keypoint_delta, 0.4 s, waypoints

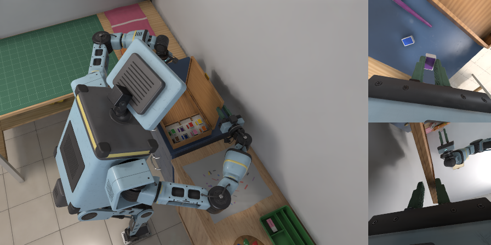R 198 1231 914, -42 0 91, -90 -14 -41, 25. L -104 1336 1258, -1 100 0, -70 0 -71, 21. Base. Camera 1445, 1 83 56, 100 -1 0

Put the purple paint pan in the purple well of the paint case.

R509502505501504500502498501 L500500500514500515485500485 B500500500
